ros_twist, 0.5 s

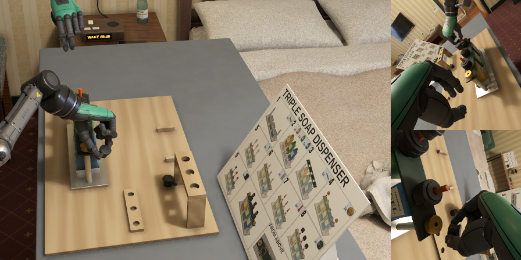R 533 -122 128, 21 -29 -93, 82 57 1, 7, tips 15 30 125, 16 61 126, 6 44 65, -10 43 58, -21 41 52. L 473 282 204, 12 -27 -95, -16 94 -29, 20, tips 15 -29 124, 24 -64 126, 6 -64 126, -10 -40 66, -22 -39 60. Base. Camera 483 -1174 902, 20 80 -56, 98 -22 4

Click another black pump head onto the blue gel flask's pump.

right_twist: {linear: {x: -0.026, y: -0.171, z: -0.124}, angular: {x: -0.66, y: -0.36, z: -0.39}}
right_gripper: {position: 0.000}
right_thumb: {thumb_x: 0.000, thumb_y: 0.000, thumb_z: 0.000}
right_index: {index_x: 0.000, index_y: 0.000, index_z: 0.000}
right_middle: {middle_x: 0.000, middle_y: 0.000, middle_z: 0.000}
right_ring: {ring_x: 0.000, ring_y: 0.000, ring_z: 0.000}
right_little: {little_x: 0.000, little_y: 0.000, little_z: 0.000}
left_twist: {linear: {x: 0.000, y: 0.000, z: 0.000}, angular: {x: 0.00, y: 0.00, z: 0.00}}
left_gripper: {position: 0.021}
left_thumb: {thumb_x: 0.000, thumb_y: 0.000, thumb_z: 0.000}
left_index: {index_x: 0.000, index_y: 0.000, index_z: 0.000}
left_middle: {middle_x: 0.000, middle_y: 0.000, middle_z: 0.000}
left_ring: {ring_x: 0.000, ring_y: 0.000, ring_z: 0.000}
left_little: {little_x: 0.000, little_y: 0.000, little_z: 0.000}
cmd_vel: {linear: {x: 0.000, y: 0.000}, angular: {z: 0.000}}
